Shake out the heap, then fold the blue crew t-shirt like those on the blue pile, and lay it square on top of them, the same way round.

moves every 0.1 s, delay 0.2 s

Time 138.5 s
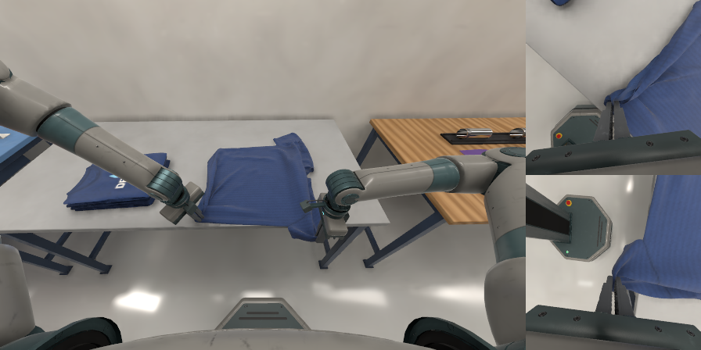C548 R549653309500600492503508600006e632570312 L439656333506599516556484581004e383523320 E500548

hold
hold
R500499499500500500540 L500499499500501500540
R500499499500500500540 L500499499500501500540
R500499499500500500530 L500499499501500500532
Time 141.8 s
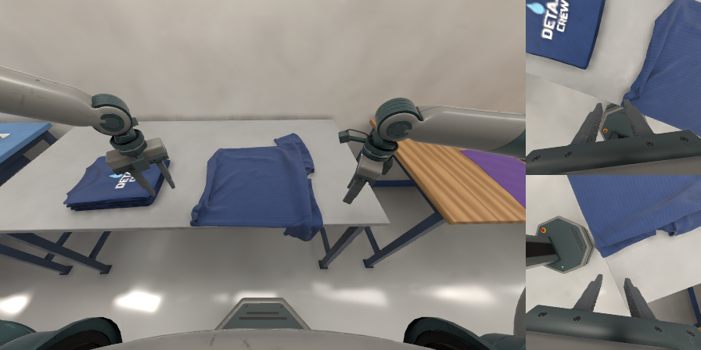C548 R570617333500600500550500586051e647547297 L417617338500600500587500550050e364501291 E500548

hold
hold
hold
hold
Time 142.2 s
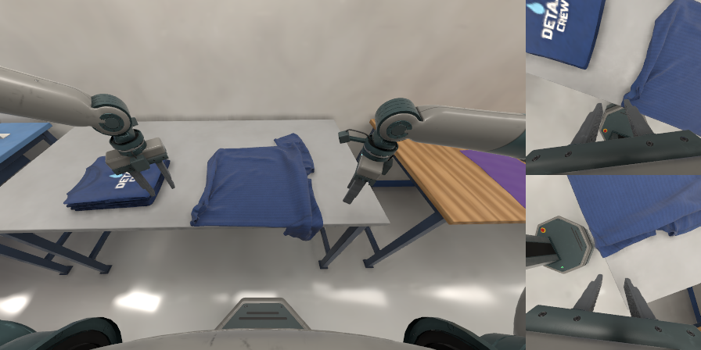C548 R570617333500600500550500587051e647547297 L417617338500600500587500550050e364501291 E500548

hold
hold
B505500500
B514500500
B525500500
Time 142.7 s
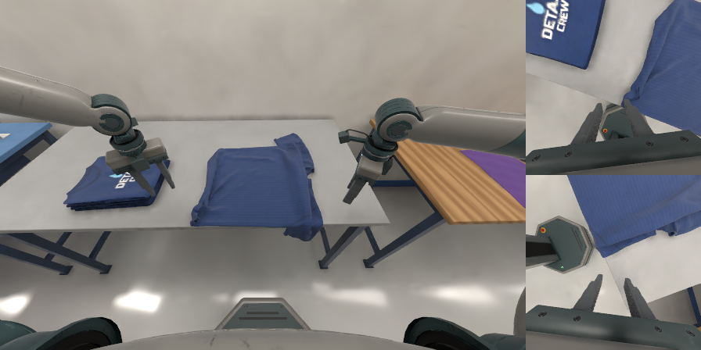C548 R570617333500600500550500587051e647547298 L417617338500600500587500550050e364501291 E500548

B535500500
B543500500
B550500500
B554500500
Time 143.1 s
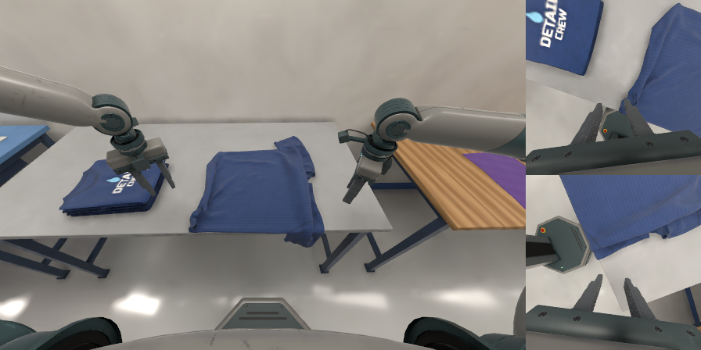C548 R570617334500600500550500587051e647547301 L417617339500600500587500550050e365502295 E500548

B556500500
B555500500
B552500500
B546500500
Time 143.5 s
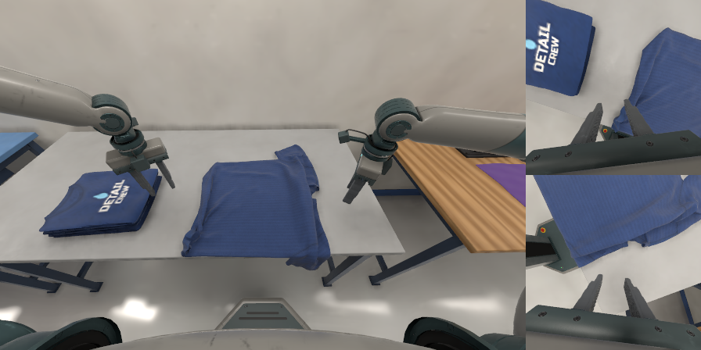C548 R570617333500600500550500587051e647547300 L417617338500600500587500550050e364501294 E500548

B539500500
B530500500
B520500500
B510500500
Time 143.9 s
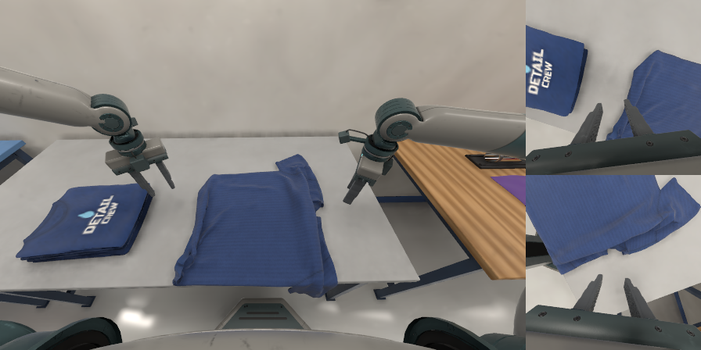C549 R570617332500600500550500587051e647546296 L417617337500600500587500550050e364501289 E500548

hold
hold
hold
hold
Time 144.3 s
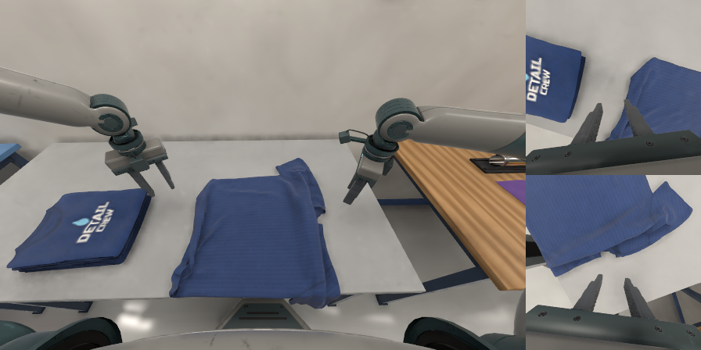C549 R570617332500600500550500587051e647547297 L417617337500600500587500550050e364501290 E500548

hold
hold
L499498498
L496497498
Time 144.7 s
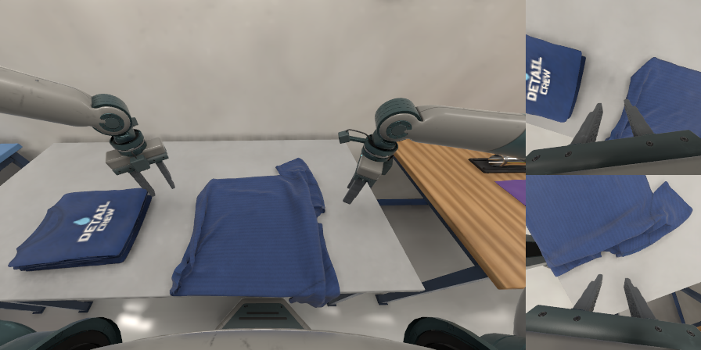C548 R570617333500600500550500586051e647547297 L417617338500600500587500550050e364501291 E500548

L493496499501499500500
L490495500501498501500
R500499499 L486494500501497501500
L483493500502497501500
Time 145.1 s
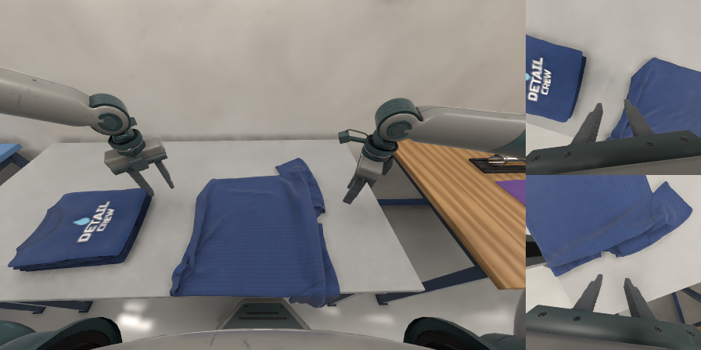C548 R570617333500600500550500587051e647547297 L416616338500600501586499551050e363501289 E500548

L480492499502496501500e492497486
L476491498502496502500
L474490497502495502500
L471489497502495502500
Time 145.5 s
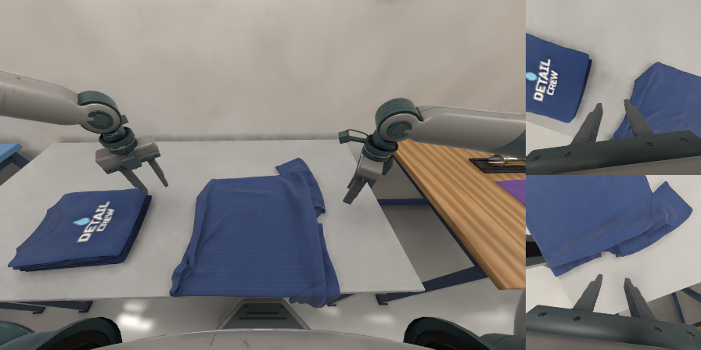C548 R570617333500600500550500587051e647547297 L411614338500600502584499554050e360501284 E500548

L470489496502495502500e488499477
L467489495502494502500e487500474
L466489493502494501500e487501472
L466489492503493501500e485504470
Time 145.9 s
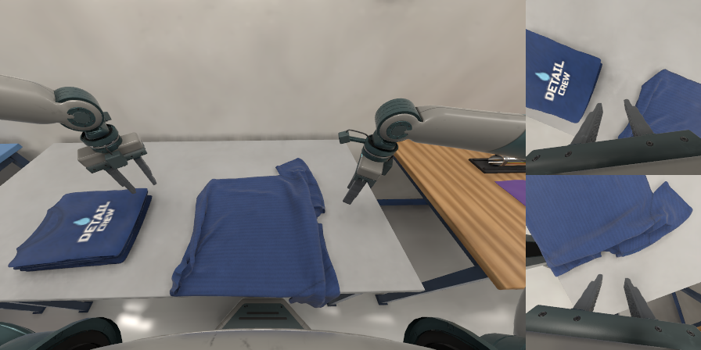C548 R570617333500600500550500587051e647547297 L402611337498600504581499558050e356501276 E500548

L466490490502493500500e484506469
L466492489502493500500e483508469
L466494487502493500500e483511468
L467496486502493499500e483514468
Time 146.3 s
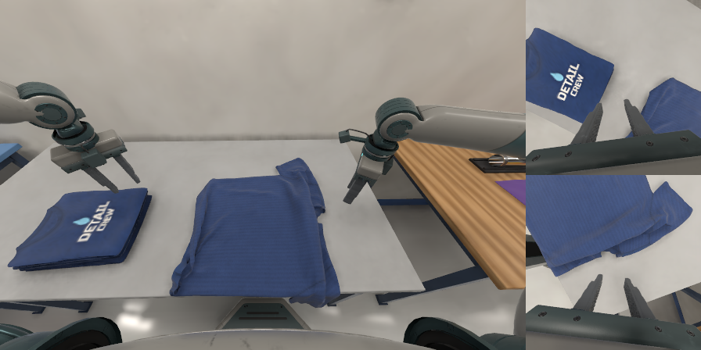C548 R570617333500600500550500587051e647547297 L391608335497600507577498564050e350502265 E500548

L469498484501493499500e484517469
L472500484501494498500
L475503484501494497500
L478505484501495496500
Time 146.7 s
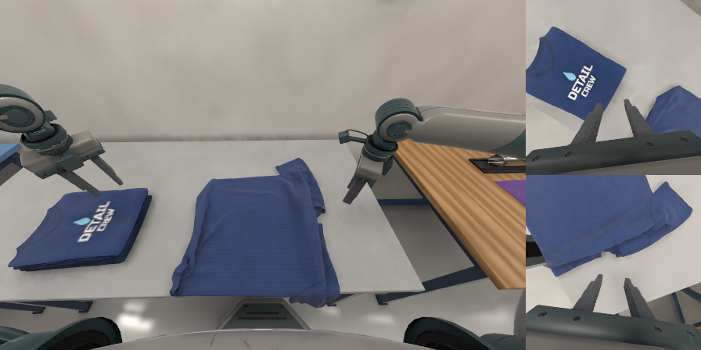C548 R570617333500600500550500587051e647547297 L380607331498600509572495570050e344508254 E500548

L482508484500495496500e485529474
L486510485500496496500e486532477
L490513487499497495500e486536480
L495515488499499494500e488539485
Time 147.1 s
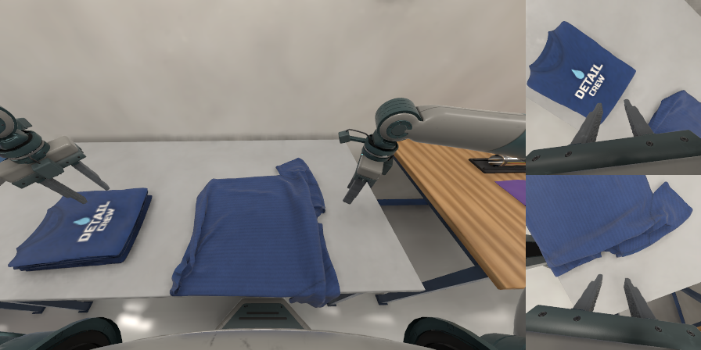C548 R570617333500600500550500587051e647547298 L373609326502599510567491574050e339518244 E500548

L499517490499500494500e489542489
L504518493499501494500e489544490
L509519495500502494500e491547495
L513519498500503493500e493548500
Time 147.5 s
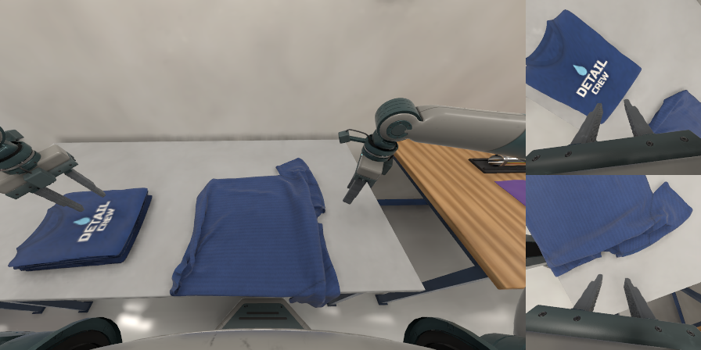C548 R570617333500600500550500587051e647547298 L371614323509599509565487575050e335530239 E500548

L518519501499505493500e494549505
L522518504499506493500e496548512
L525517507499508494500
L528515509500509495500
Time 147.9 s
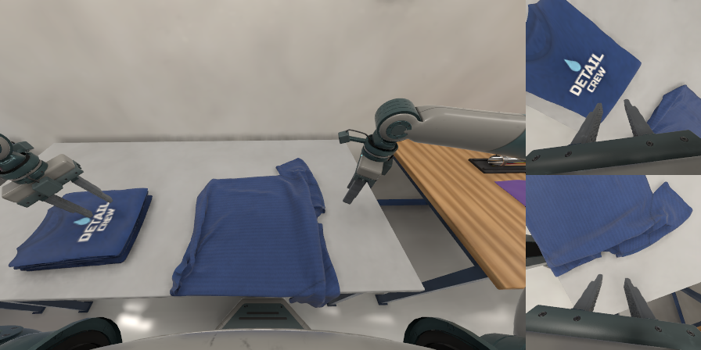C548 R570617333500600500550500587051e647547298 L375620323517598508567482573050e333544239 E500548

L530513511500510495500e502542525
L532511513500510496500e504539528
L534508515500511496500e506532533
L535506516500512498500e507529535
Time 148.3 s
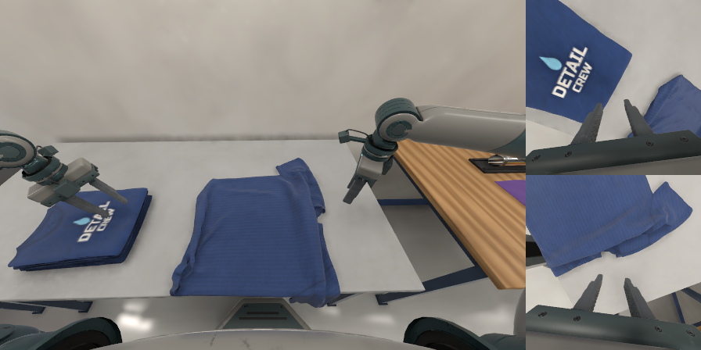C548 R570617333500600500550500587051e647547298 L384626326524597506572479566050e334557245 E500548

L535503517500513498500e509525538
L535501517501514499500e511521540
L535498517501514500500e512517541
L534496517501514501500e513512542
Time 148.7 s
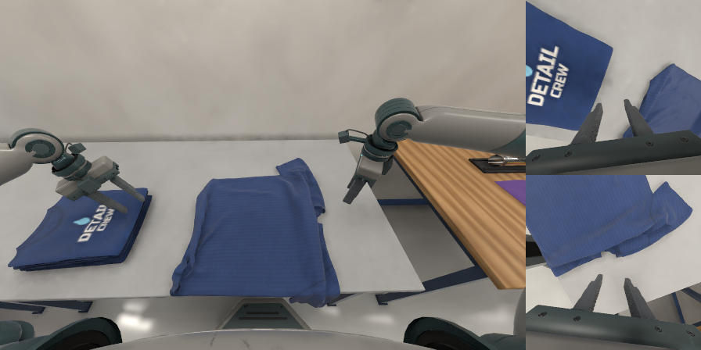C548 R570617333500600500550500587051e647547297 L394628331527596502580476556050e336566257 E500548

L532494517501514502500e514508542
L531492517502513503500e515504542
L529491516502513504500e515501540
L527490516502513504500e516498540
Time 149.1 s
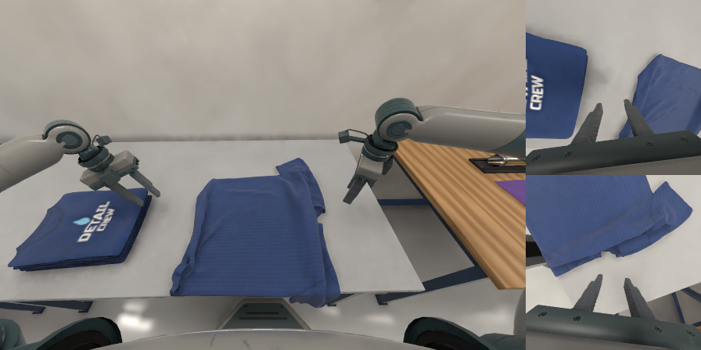C548 R570617333500600500550500587051e647547297 L406627338526597498589477540050e340569270 E500548

L524488515502513505500e516494538
L523487514502512505500e516492536
L521487513502512506500e516491534
L519487512502511506500e516489532
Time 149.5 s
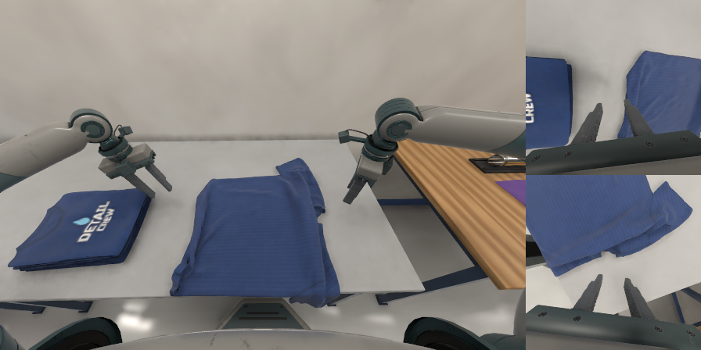C548 R570617333500600500550500587051e647547297 L414624342521598497594481529050e345567281 E500548

L516486512502510506500e517488531
L514486511502509506500e515484528
L513486510502509506500e515486526
L511487509502508506500e514486523
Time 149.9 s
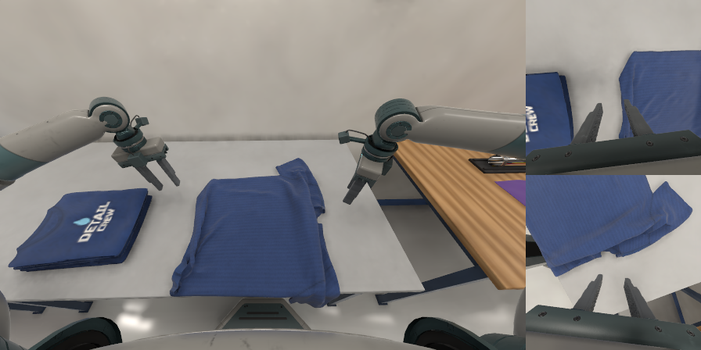C548 R570617333500600500550500587051e647547297 L419620347514599497598486517050e350564291 E500548

L509487508502507506500e514487521
L508488507502506506500e513486519
L506489506502506505500e511487516
L506490505502505505500e511488515
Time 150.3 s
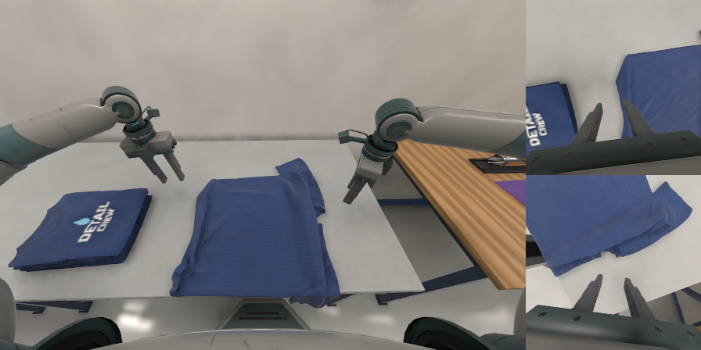C548 R570617333500600500550500587051e647547297 L423617350507600498599493508050e354559297 E500548

L504491504501504504500e507490511
L504492503501503503500e508492510
Re499500501 L502495502501503502500e506494507
L502495501
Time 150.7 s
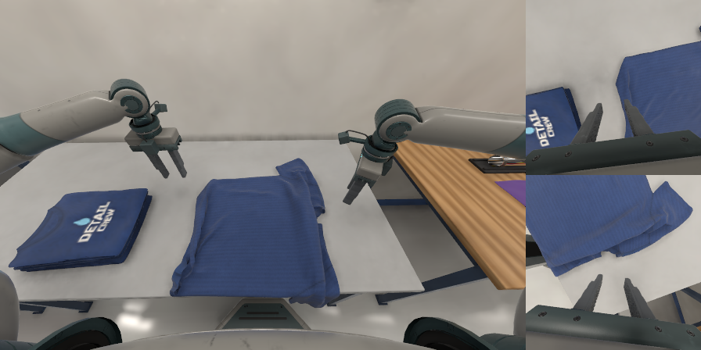C548 R570617333500600500550500587051e647547297 L425613352502600499600498502050e356555301 E500548

hold
L500498499500500501500
hold
hold
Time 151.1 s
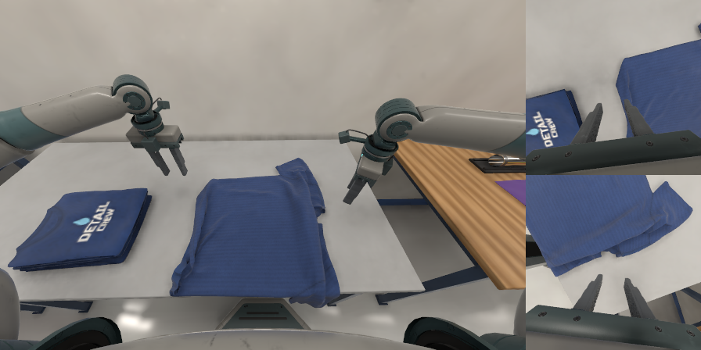C548 R570617333500600500550500587051e647546297 L425612352501600500600499500050e357554302 E500548

hold
R499501502500498500500 L501502500500504500500
R498504505500497500500 L501505500500509500500
R496507509500494500500 L502509501500516500500
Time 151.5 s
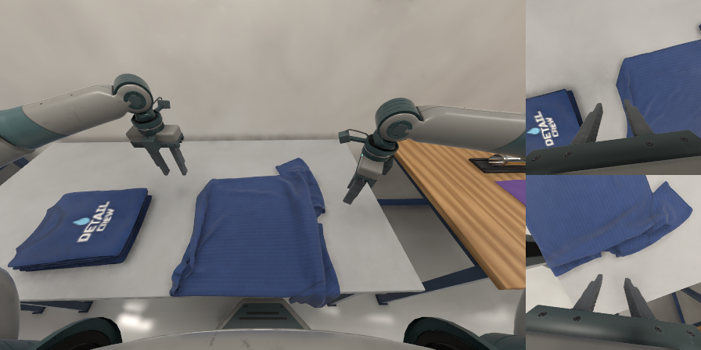C548 R570617333500600500550500587051e647546297 L425612352500600500600500500050e357554302 E500548

R495510512500493500500 L502512501500521500500
R495511514500492500500 L503514501501524500500
R495512515500491500500 L503515501501525500500
R495512515501491500500 L503514501501525500500
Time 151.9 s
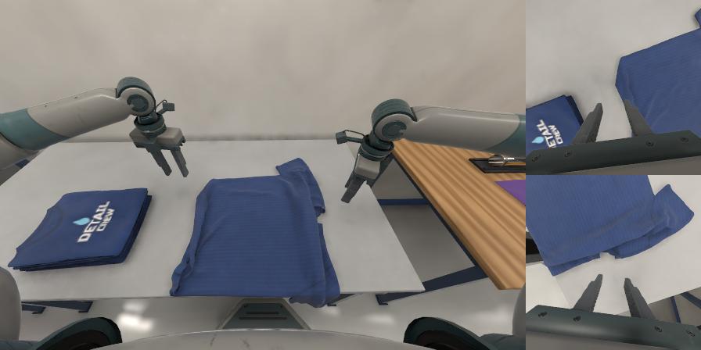C548 R569619336500600500545500589051e645548300 L426615353500600500599500483050e358555303 E500548

R494512515501491500500 L503514501500525500500
R494512515501491500500 L503514501500524500500
R494512515500491500500 L503515501500525500500
R495512515500491500500 L503515501500525500500
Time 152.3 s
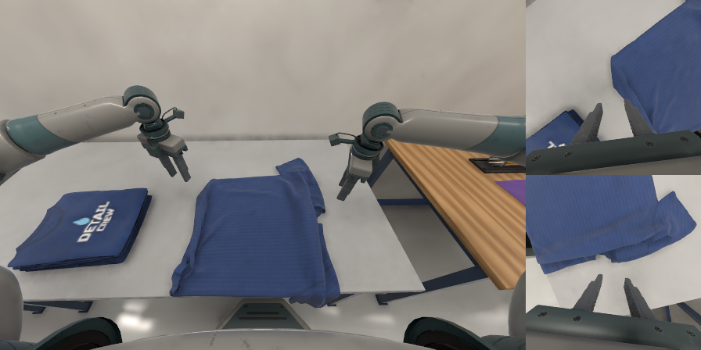C548 R567623341500600500536500593051e642550303 L427620354500600500590500456050e358558303 E500548

R494512515500491500500 L503515501500525500500e504504504
R495512515501491500500 L503515501500525500500
R494511515501491500500 L503514501500525500500
R494511515501491500500 L503514501501525500500
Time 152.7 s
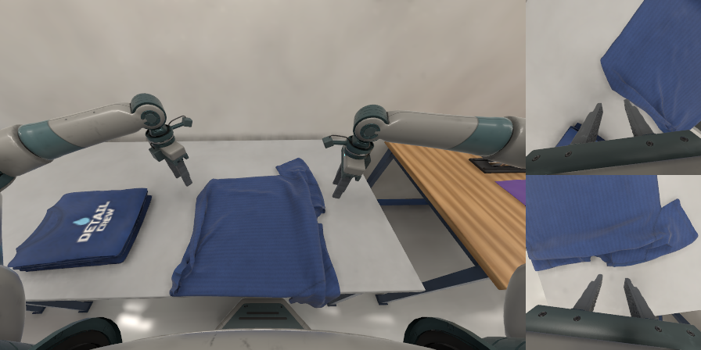C548 R565628346500600499526501597051e639552307 L428625354500600500574500433050e359560304 E500548

R494511515501491500500 L503514501501524500500
R495512515500491500500 L502514501500524500500
R495512515500491500500 L503514501500525500500
R495512515500491500500 L503515501500525500500
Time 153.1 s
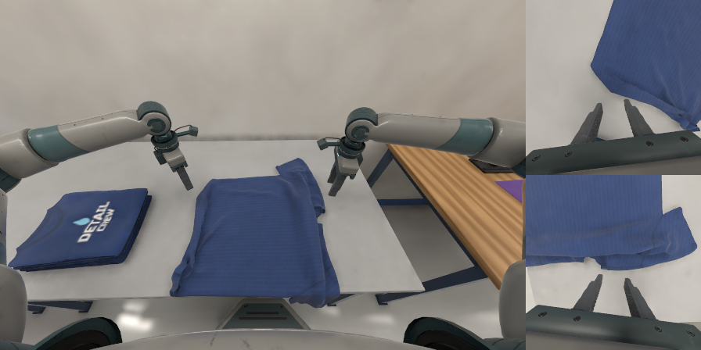C548 R563632352500600500514500599051e636554310 L429631355500600500550500414050e360562305 E500548

R495512515501491500500 L503515501500525500500
R494512515501491500500 L503514501500525500500
R495511515501491500500 L503514501500524500500
R496509513500492500500 L502512501501520499500
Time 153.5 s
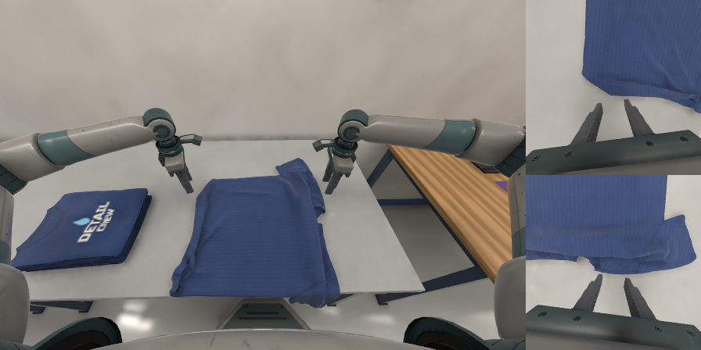C548 R562636356500600500506500600051e633556313 L429635356500600500528500404050e361564305 E500548

R496507509500494500500 L502509501501516499500
R498504505 L501505500
L500501499500505500500
R500500500 L500500499
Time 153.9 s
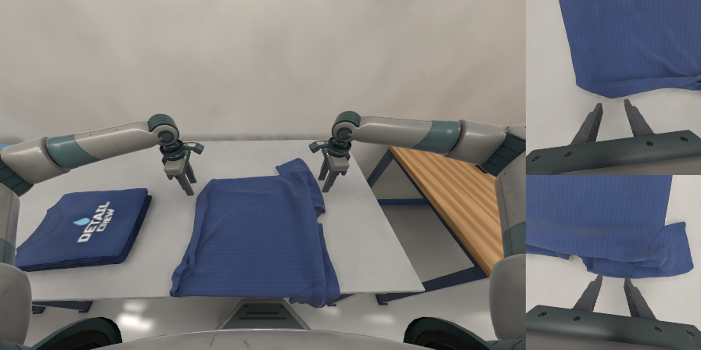C549 R560639361500600499497501600051e630558315 L430639356500600500505500400050e362566305 E500548

hold
hold
R500502498 L502502493500499500500
R501506497 L504506486500497500500
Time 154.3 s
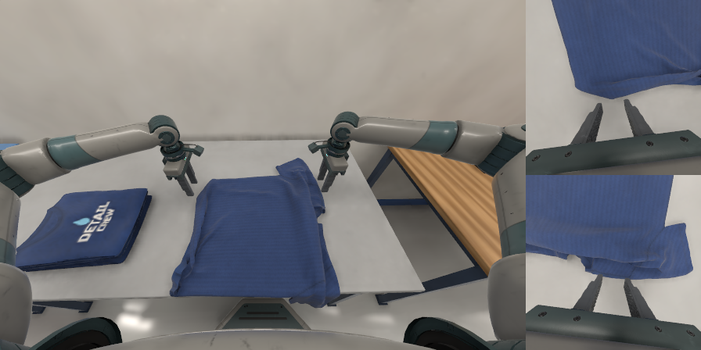C548 R560639361500600500497500600051e630558315 L430640356500600500503500400050e362566306 E500548

R502513496501501501500 L506514478500495500500e497505496
R502520495 L507520474500493500500
R502528496 L507527476500493500500
R501533497500501500500e497515501 L506530480500494500500
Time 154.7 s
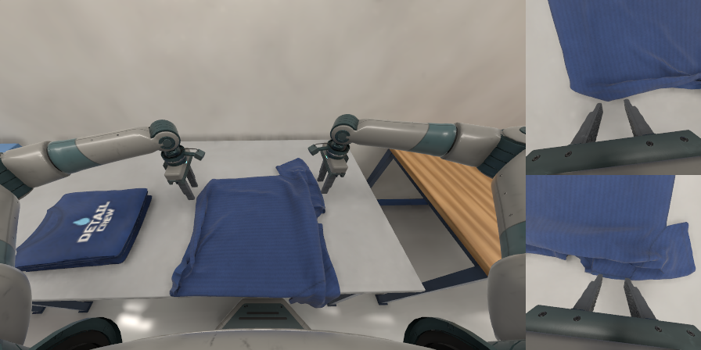C548 R560643360500600500497500600051e631560315 L431643351500600500507500400050e361567304 E500548

R501532499 L504528488500495500500
R500525499 L502522493
R500515499 L500513497
L500506498
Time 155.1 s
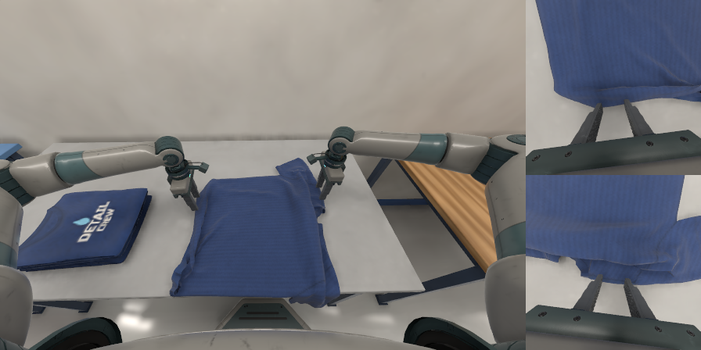C548 R561653360500600500498500600051e630564315 L433652346500600500514500401050e361572303 E500548

R500501499
hold
hold
R500500499
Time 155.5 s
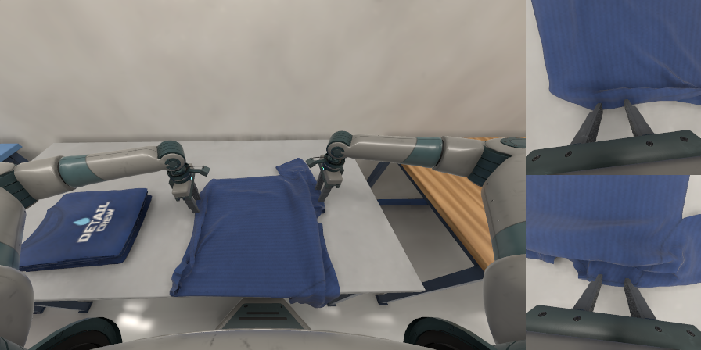C548 R561655360500600500498500600051e630565315 L433654346500600500514500401050e361573303 E500548

R500501499 L500501499
R500502499 L500502499
R500503499 L500503499
R500503499 L500503499
R500503499 L500503499
R500503499 L500503499
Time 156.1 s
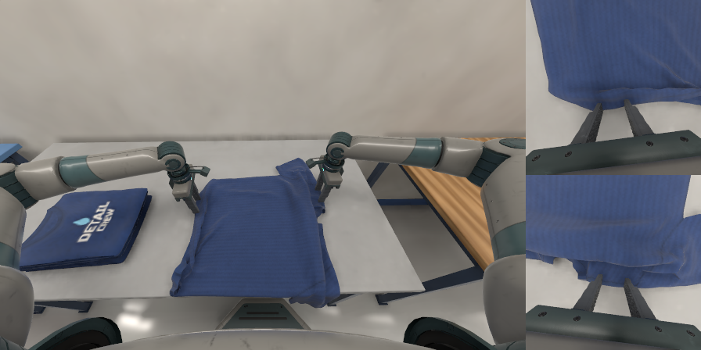C548 R561656360500600500498500600051e630566315 L433655346500600500514500401050e361573303 E500548

L501503499
L501503499
hold
R500500499 L500502499
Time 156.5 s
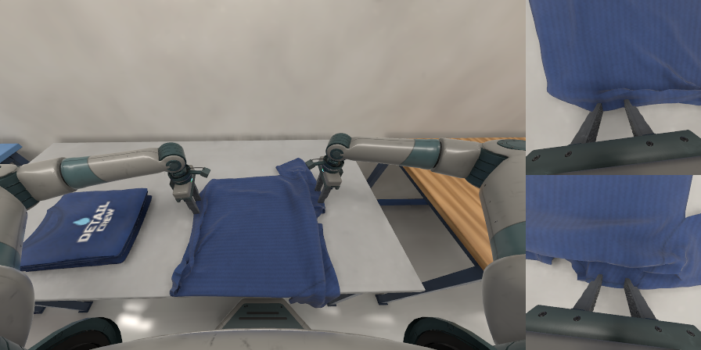C548 R561657360500600500498500600051e630566315 L433656346500600500514500401050e361574303 E500548

hold
hold
hold
L500499499
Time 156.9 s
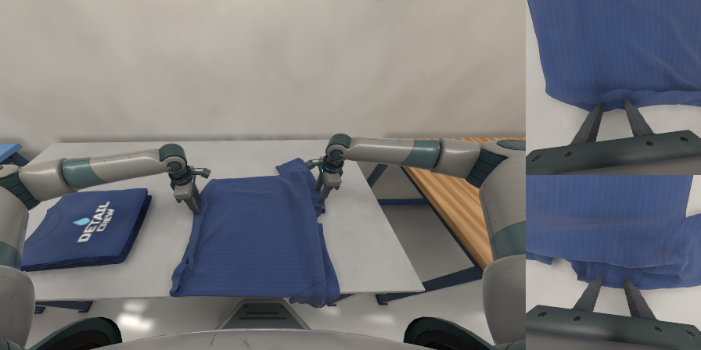C548 R561657360500600500498500600051e629567315 L433657346500600500514500401050e361574303 E500548

hold
R501499500500500500493 L500499499500500500493
R501500500 L500500499
R500501499500500500493 L500501499500500500493
R500502499
R500503499501500500493 L500501499500500500493
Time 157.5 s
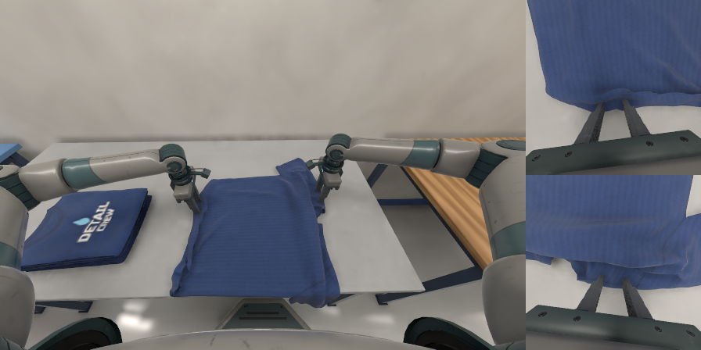C548 R561657360500600500498500600036e629567315 L433657346500600500514500401036e361574303 E500548

L500501499
R500502499500500500493 L500501499500500500493
L500501500
R500501499500500500493 L500501500500500500493
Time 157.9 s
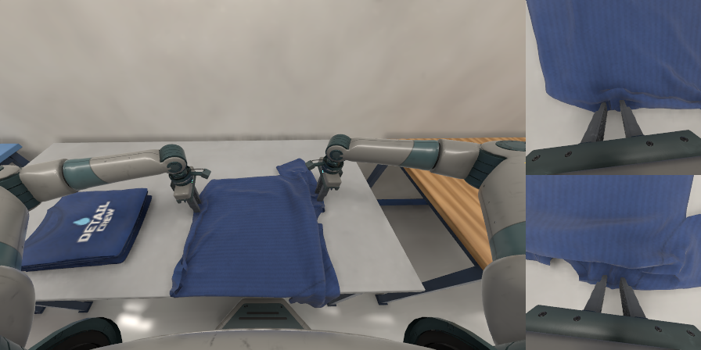C548 R561658360500600501498499600022e630567315 L433657346500600500514500401023e361575303 E500548

hold
R501502499500500500494 L500502499501500500494
hold
R501502499500500500497 L500501499500500500496
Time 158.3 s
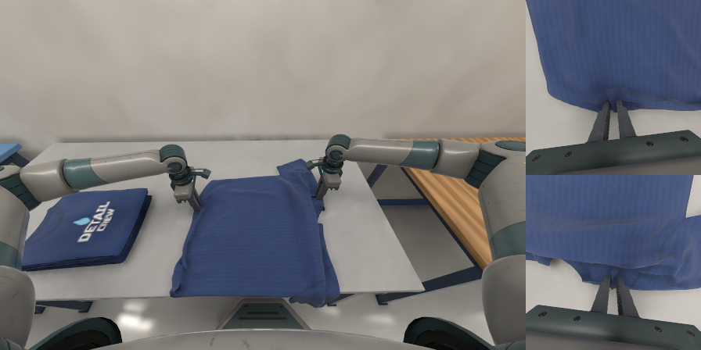C548 R561658360500600501498499600009e629567315 L433658346500600500514500401010e361575303 E500548

hold
R501502499500500500497 L500502500500500501497
hold
hold
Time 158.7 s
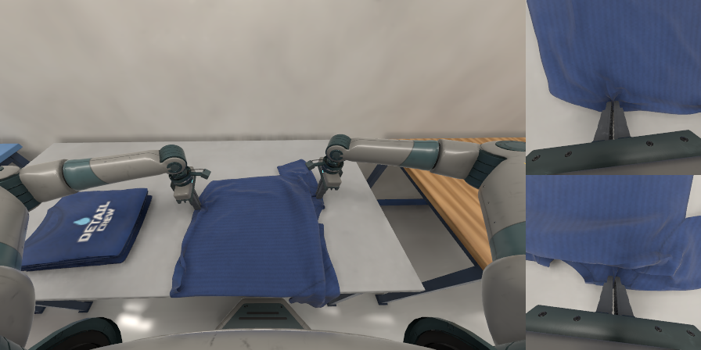C548 R561658360499600501498499600003e630567315 L433658346500600500514500401003e361575303 E500548

L500501500
hold
R500502499500500500504 L500501500500500500504
hold
L500502499
hold
